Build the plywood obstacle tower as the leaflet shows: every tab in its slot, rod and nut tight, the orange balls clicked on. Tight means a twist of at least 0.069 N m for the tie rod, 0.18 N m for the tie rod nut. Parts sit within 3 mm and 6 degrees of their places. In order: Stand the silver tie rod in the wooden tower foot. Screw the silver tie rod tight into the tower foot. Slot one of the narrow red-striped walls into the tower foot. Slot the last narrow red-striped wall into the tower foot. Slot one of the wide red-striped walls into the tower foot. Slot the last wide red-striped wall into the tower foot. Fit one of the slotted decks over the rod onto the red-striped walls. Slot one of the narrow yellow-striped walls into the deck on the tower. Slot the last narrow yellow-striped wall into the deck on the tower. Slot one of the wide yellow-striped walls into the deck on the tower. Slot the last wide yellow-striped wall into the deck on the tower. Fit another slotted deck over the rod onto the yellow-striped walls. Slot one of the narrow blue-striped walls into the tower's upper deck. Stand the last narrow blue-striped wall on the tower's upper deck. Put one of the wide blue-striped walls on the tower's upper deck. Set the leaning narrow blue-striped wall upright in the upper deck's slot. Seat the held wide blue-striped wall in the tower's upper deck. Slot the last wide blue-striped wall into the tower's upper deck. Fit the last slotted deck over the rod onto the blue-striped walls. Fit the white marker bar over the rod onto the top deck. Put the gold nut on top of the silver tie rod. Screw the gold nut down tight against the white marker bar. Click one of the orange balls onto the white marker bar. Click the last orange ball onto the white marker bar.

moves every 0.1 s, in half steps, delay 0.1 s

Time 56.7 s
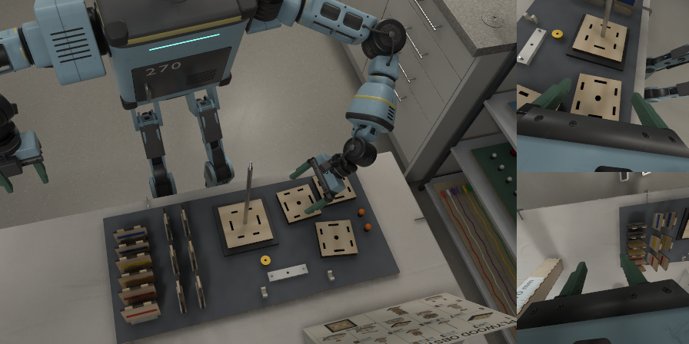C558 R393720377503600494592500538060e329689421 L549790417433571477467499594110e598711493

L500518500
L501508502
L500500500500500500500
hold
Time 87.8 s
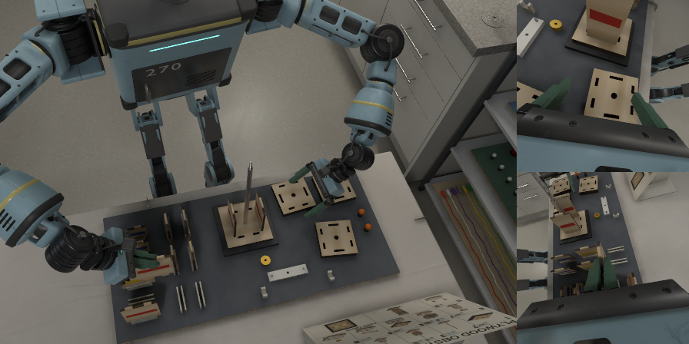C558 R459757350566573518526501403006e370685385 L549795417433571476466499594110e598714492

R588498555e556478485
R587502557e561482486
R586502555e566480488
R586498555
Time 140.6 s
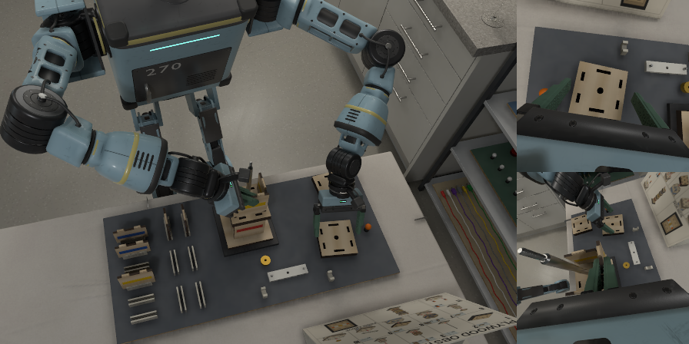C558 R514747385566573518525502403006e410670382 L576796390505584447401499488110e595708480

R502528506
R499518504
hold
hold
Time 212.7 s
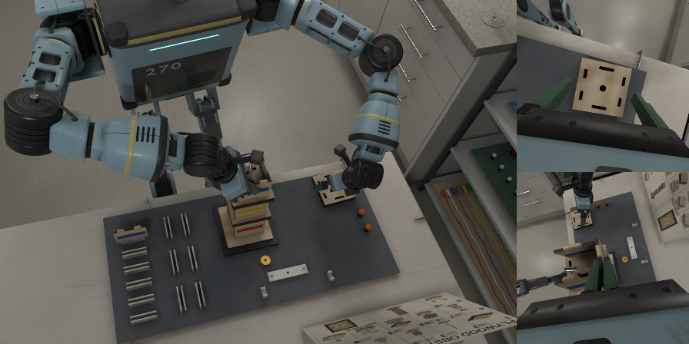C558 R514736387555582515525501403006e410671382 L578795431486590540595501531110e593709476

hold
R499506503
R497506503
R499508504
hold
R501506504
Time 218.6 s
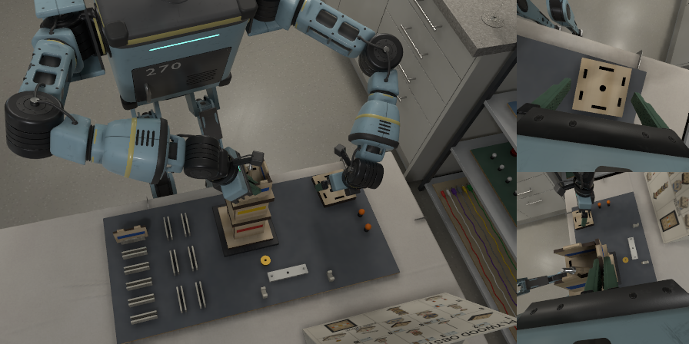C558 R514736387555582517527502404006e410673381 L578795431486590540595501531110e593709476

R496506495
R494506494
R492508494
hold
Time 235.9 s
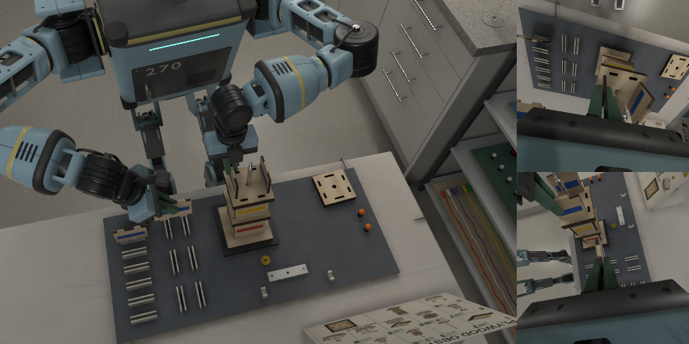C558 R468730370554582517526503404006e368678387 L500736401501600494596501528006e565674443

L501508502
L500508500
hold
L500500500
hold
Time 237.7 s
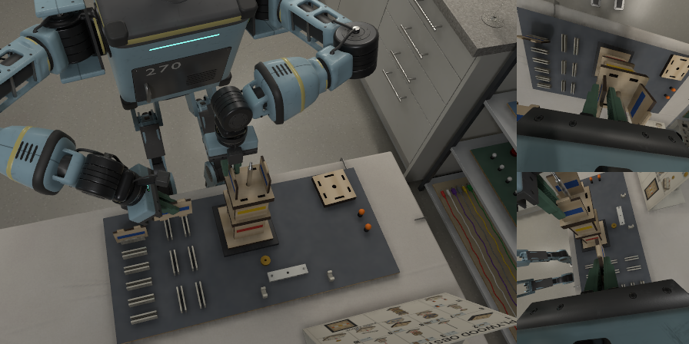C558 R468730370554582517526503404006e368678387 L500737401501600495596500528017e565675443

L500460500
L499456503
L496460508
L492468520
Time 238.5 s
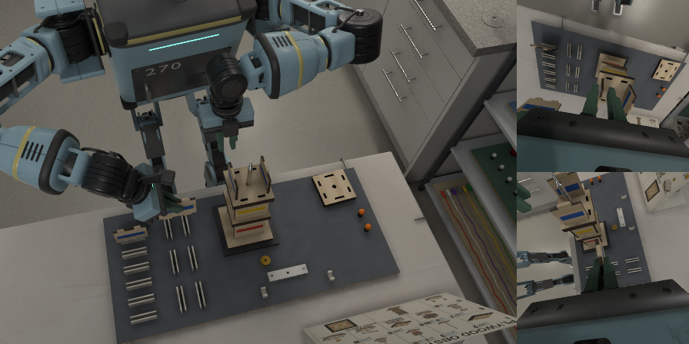C558 R472729371554582517526503404006e369677386 L497722411501600494596500527017e565667446

R587498526499500498500 L570554540514498504500
R594498529 L582566525515498506500
R597494531497502499500e587480488 L584566516514500504500
R594496529497502499500e590478493 L582568517514500504500
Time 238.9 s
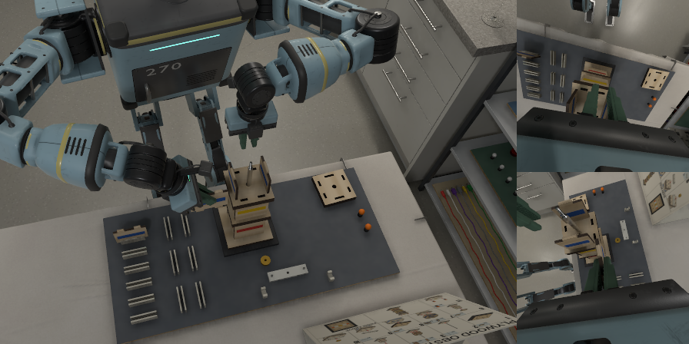C558 R491729377554582517526503404006e384675382 L512734419498600504596501528017e577673454

R590496529e583484497 L582568517514498504500
R584500529e576494500 L584570516514498504540
R567502524499500498500e560494503 L582566517513498502540
R544510519 L582568517513498502540
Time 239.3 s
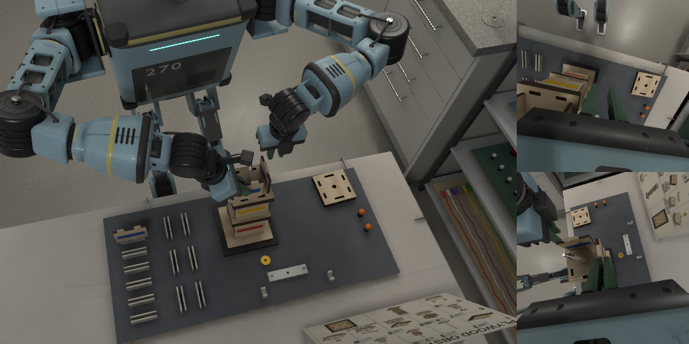C558 R510728383555582516525502403006e403672381 L530749422495599515596501529026e588684464

R520518516 L582568517513500502540
R504520513 L582566517511500502540e519528538
R499518509 L582568517512498504540
L584568516514498504534
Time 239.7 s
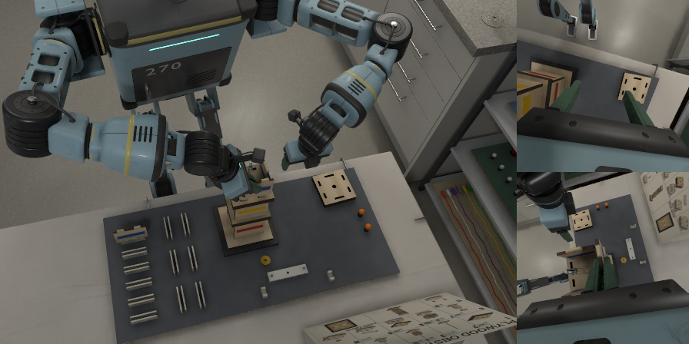C558 R514732386555582516525501403006e410672381 L547763426492597524595500530084e593692473

L582570519513500502500
L582566517513500502500
L582564517513498502500
L579564516513498502500
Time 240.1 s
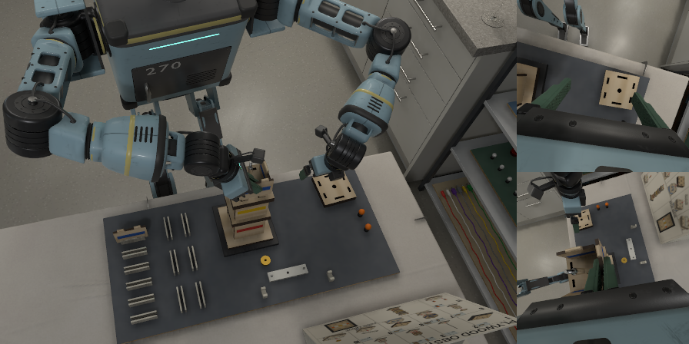C558 R514733386555582516525501403006e410672381 L565778430489593534595500531110e595699478

L568564513509500503500
L550560511507500502500e494524487
L527550506
L509540501502500499500
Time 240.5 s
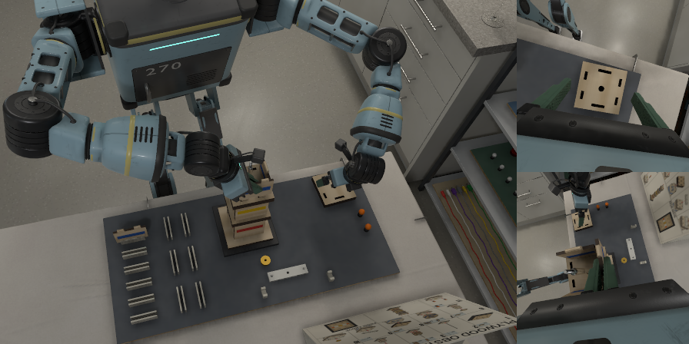C558 R514733386555582516525502403006e410672381 L578792432486590541595500532110e594705477

L502524499
L500510500
hold
hold
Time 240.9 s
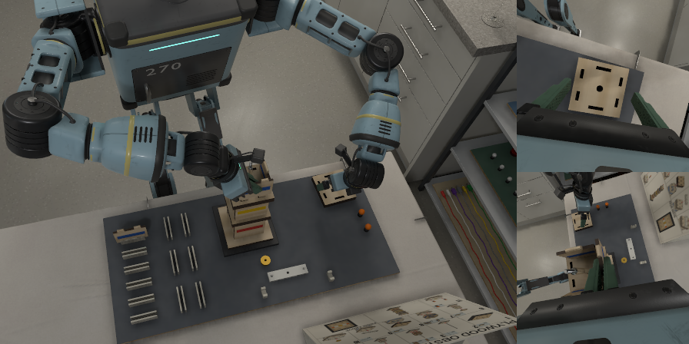C558 R514733386555582516525501403006e409672381 L579796432487590541595500532110e593708476

R499500503
R498500507
R499500509501500497500
R498504507
R499508503
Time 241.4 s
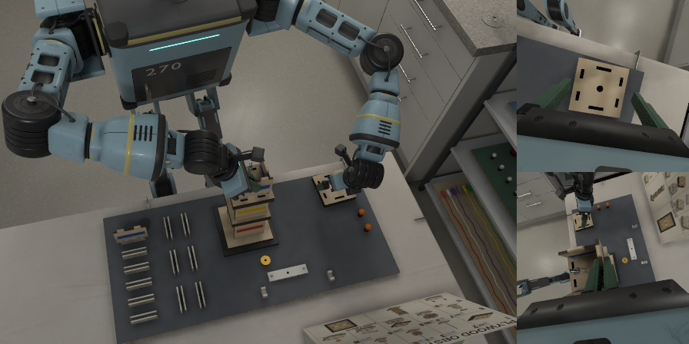C558 R514733387555582516525502403006e409672381 L579796432487590541595500532110e593708476

R500510500
R500512500
R500512500
R500510500
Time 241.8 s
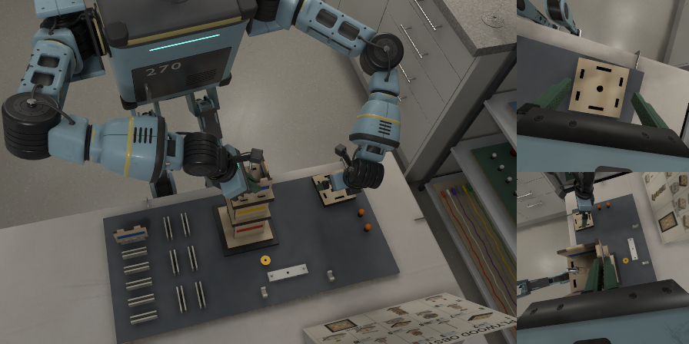C558 R514735387556581516525502403006e409673381 L579796432487590541595500532110e593708476

R500510500
R500510500
R501512502
R501510502
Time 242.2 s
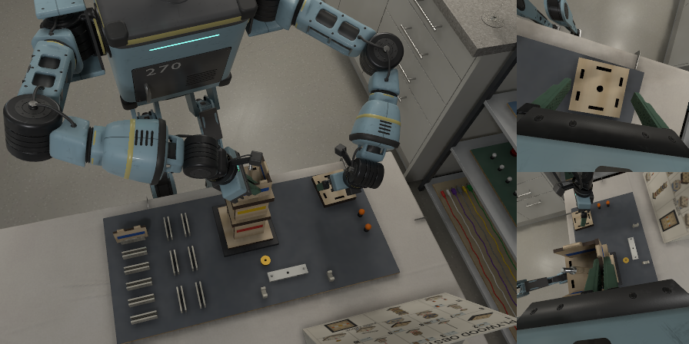C558 R514737387556582516525502403006e409674381 L579796432487590541595500532110e593708476

hold
hold
R500504500502500499511
R500498500
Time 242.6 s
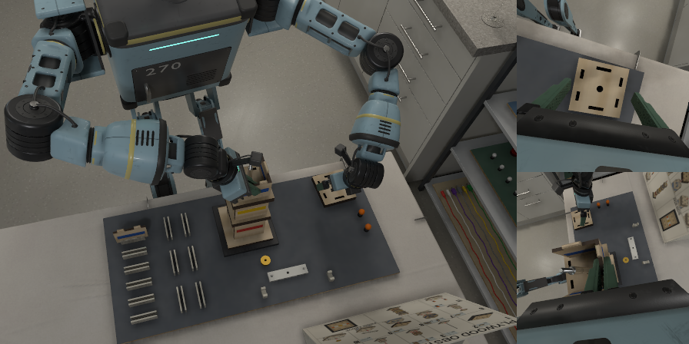C558 R514738387555582516525501403006e409674381 L579796432487590541595500532110e593708476

R502482499
R500464500
R497456499
R496452499
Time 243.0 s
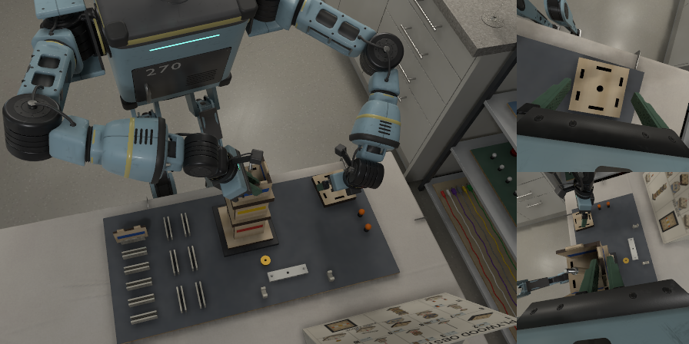C558 R514734387556581516525502403017e409673381 L579796432487590541595500532110e593708476

R485454494498500501500
R470462491
R446478489
R427498489e431496502
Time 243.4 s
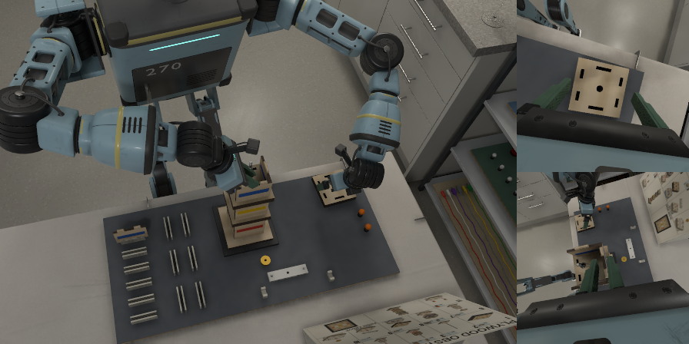C558 R510725386556582516525501403017e404669382 L579796432487590541595500532110e593708476

R417528492
R417554498
R420568500
R420568500503500501506
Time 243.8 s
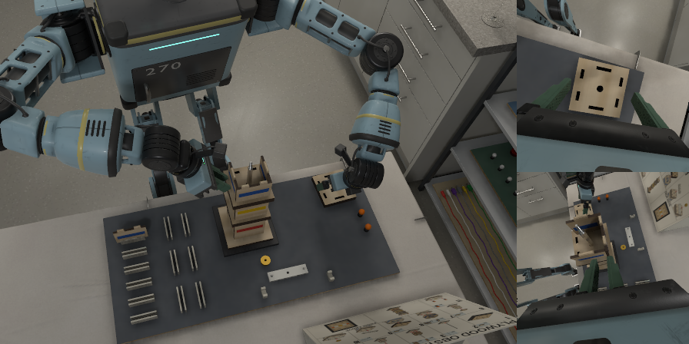C558 R494730385556582515525501403017e388671382 L579796432487590541595500532110e593708476

R420568500
R420568500e434530516
R420566501e433530520
R420568501
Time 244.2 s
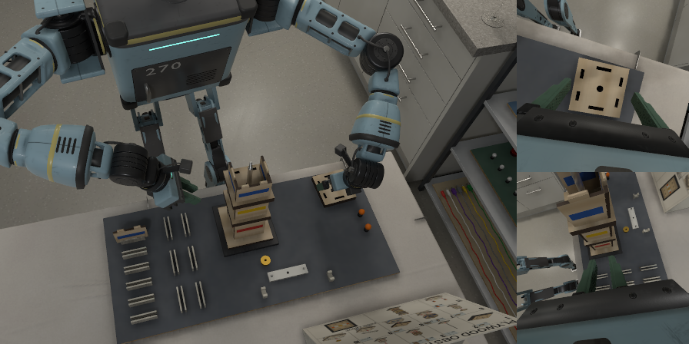C558 R476745385556582516525502403023e372679385 L579796432487590541595500532110e593708476

R420568500
R419566498
R420568500
R422568499
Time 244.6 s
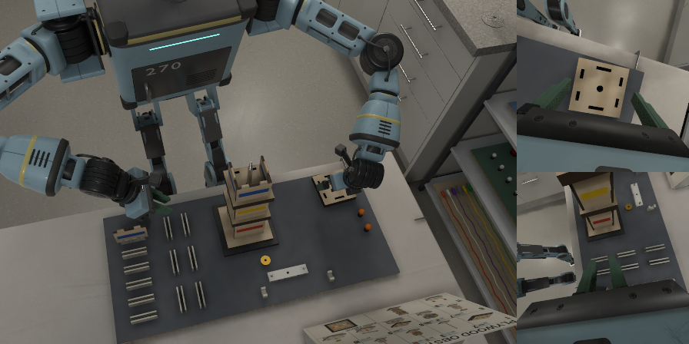C558 R458760386555582516525502403023e357688391 L579796432487590541595500532110e593708476

R420568500
R422566499e452524539
R432558500e466516530
R447552499
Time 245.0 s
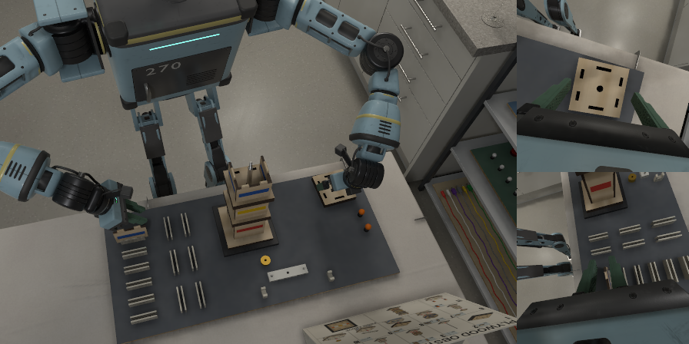C558 R441774386555582516525502403023e346695400 L579796432487590541595500532110e593708476

R468544500
R489532498
R500518500
R500506500
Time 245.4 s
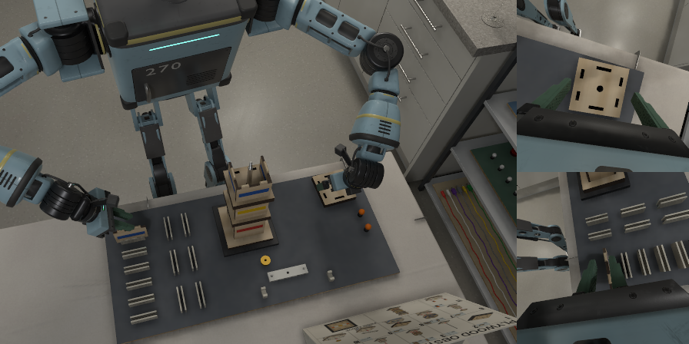C558 R433784386555582516525502403023e343698402 L579796432487590541595500532110e593708476

hold
hold
R499512498
R499524496
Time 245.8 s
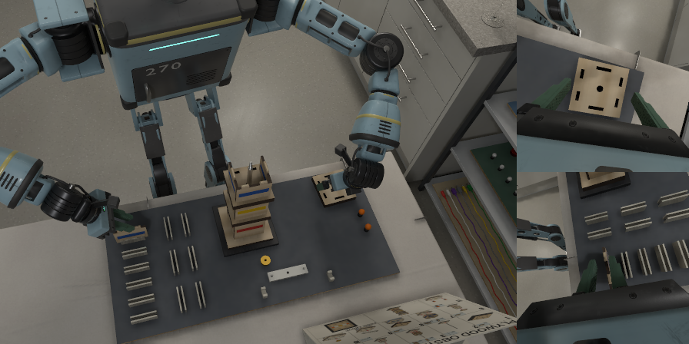C558 R433785386555582516525502403023e343698402 L579796432487590541595500532110e593708476

R499534496e507520496
R499540498497500499500
R499536498
R499526498
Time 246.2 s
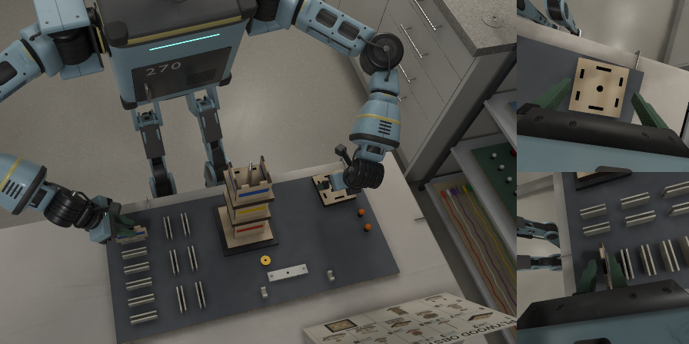C558 R432793385555582515525501403023e345702401 L579796432487590541595500532110e593708476

R500512500
R500504500
hold
R500500500501500502478
hold
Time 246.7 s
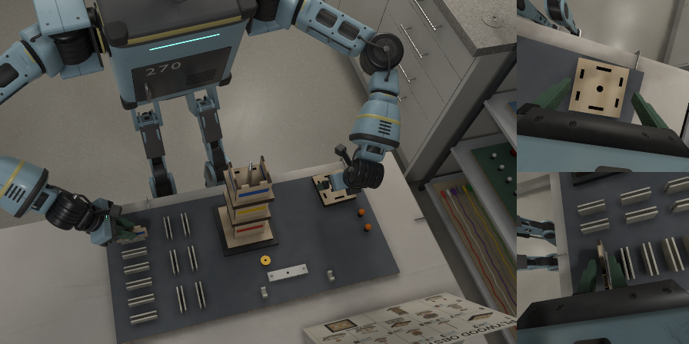C558 R432795385555582515525501403023e346703400 L579796432487590541595500532110e593708476

R500500500500500500500
R500500500
hold
hold
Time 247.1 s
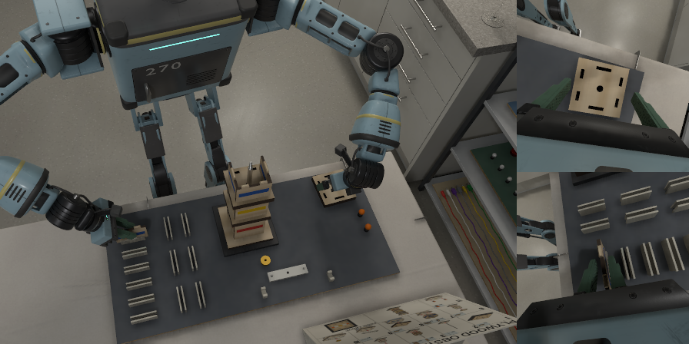C558 R432795385555582515525501403013e346703400 L579796432487590541595500532110e593708476

hold
hold
R500490500
R500474500
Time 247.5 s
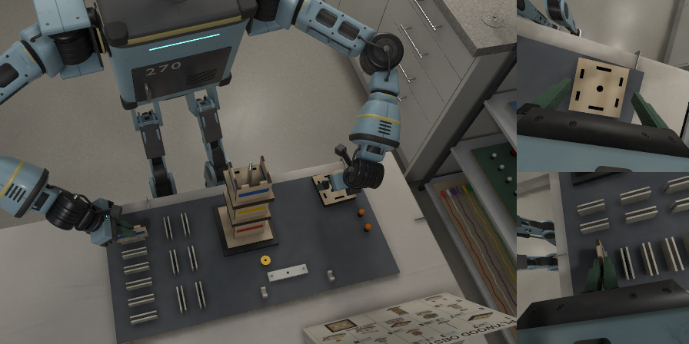C558 R432795385555582515525501403006e346703400 L579796432487590541595500532110e593708476

R500452500
R498430501
R503416503
R513410506
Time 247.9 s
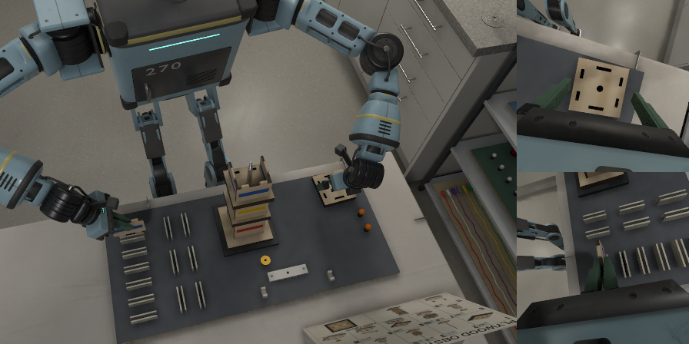C558 R432783385555582515525501403006e343700403 L579796432487590541595500532110e593708476

R531414511
R554420518e517474482
R571426523e535470465
R576428525e544470460
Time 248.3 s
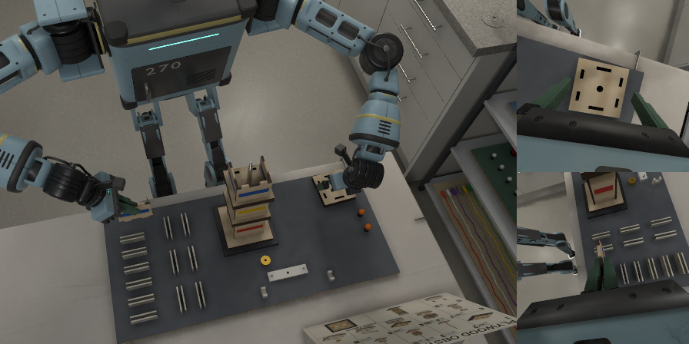C558 R441764388555582515525501403006e342695403 L579796432487590541595500532110e593708476

R577430527e547466459
R577428527
R577430527
R577430527
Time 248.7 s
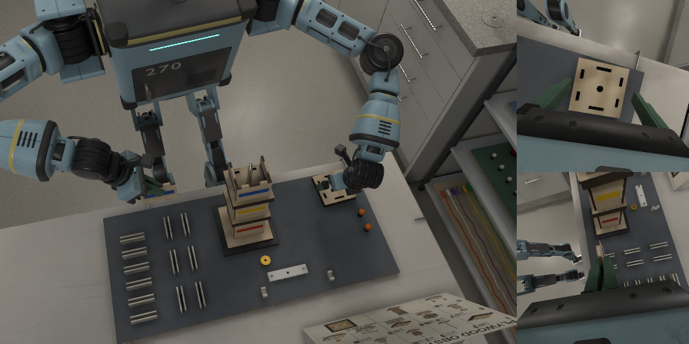C558 R458749393555582515525501403006e353687394 L579796432487590541595500532110e593708476

R578430526
R578430524e571450472
R581434528e583448476
R585442528e586452480
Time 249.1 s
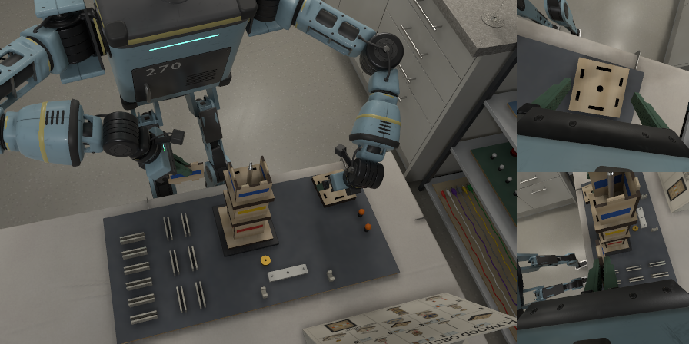C558 R475733398555582515525501403006e368678387 L579796432487590541595500532110e593708476

R591458531e595460483
R596474533e603468486
R592488530e599476492
R581496528
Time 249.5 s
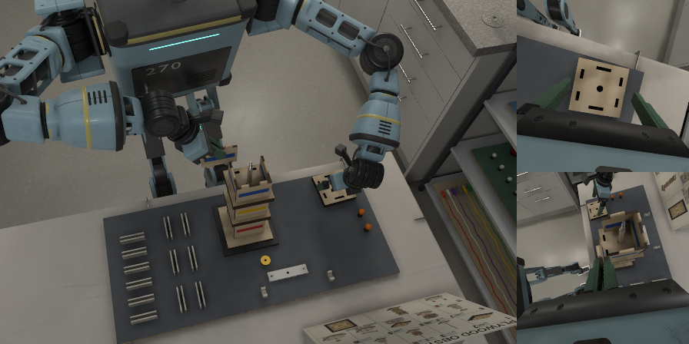C558 R496725405555582516525501403006e389669383 L579796432487590541595500532110e593708475

R561506519
R541518509
R522530501
R509532495
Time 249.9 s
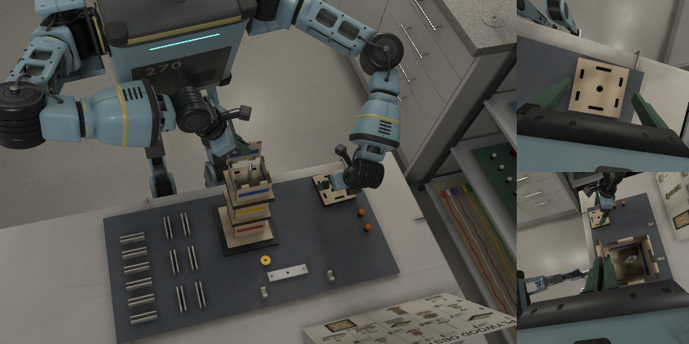C558 R508728408555582515525501403006e404667382 L579796432487590541595500532110e593708475

R503526495
hold
hold
hold
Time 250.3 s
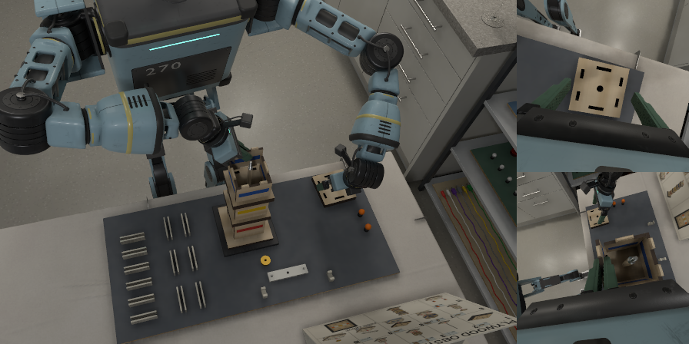C558 R509732408555582515525501403006e406670382 L579796432487590541595500532110e593708475

R499500496
R499500492
R501502491
R501506496
R500510500
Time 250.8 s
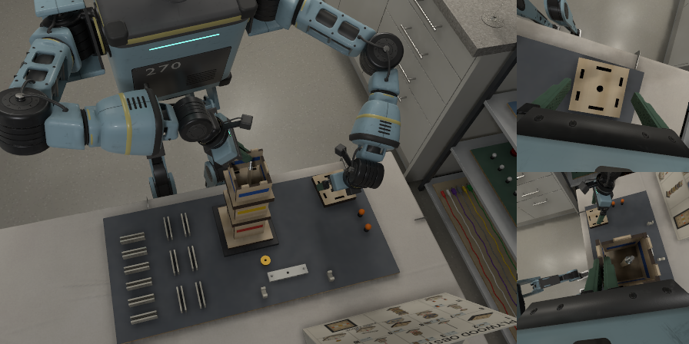C558 R509732406555582515525501403006e406671381 L579796432487590541595500532110e593708476

R501510502
R500510500
R500510500
R500510500
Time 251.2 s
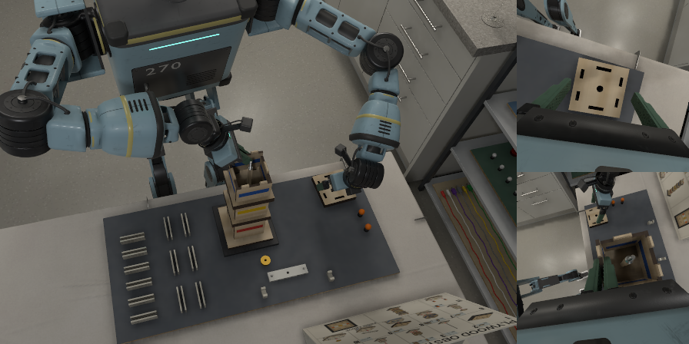C558 R509734406555582515525501403006e406672381 L579796432487590541595500532110e593708476

R500510500
R500510500
R500510500
R500508500
